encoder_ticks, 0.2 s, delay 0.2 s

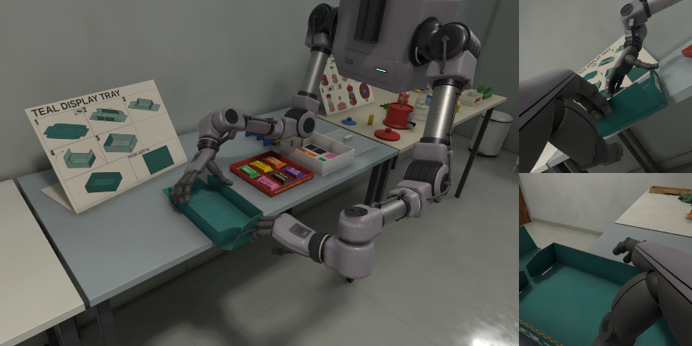R joints 18 -10 91 26 -71 -1, 577 -68 805, -5 55 -83, 98 19 7, 96, tips 14 -38 106, 29 132 105, 5 133 105, -19 133 102, -45 127 79. L joints 23 18 74 93 -79 -80, 560 185 813, 20 -62 -76, -23 73 -65, 38, tips 15 -20 124, 23 -73 125, 5 -74 125, -13 -74 122, -34 -74 109. Torso joints 409. Base. Camera 1008 700 1378, -54 -69 -49, -81 59 6
2249,1932,3080,2340,1239,2036,96,14,-38,106,29,132,105,5,133,105,-19,133,102,-45,127,79,2310,2257,2886,3101,1146,1140,38,15,-20,124,23,-73,125,5,-74,125,-13,-74,122,-34,-74,109,409,0,0,2048

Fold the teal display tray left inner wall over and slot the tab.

2244,1931,3078,2345,1247,2033,96,14,-38,106,29,132,105,5,133,106,-19,132,102,-45,127,76,2337,2194,2915,3037,1104,1183,38,15,-20,124,23,-74,125,5,-73,126,-14,-74,122,-34,-75,109,408,0,0,2048
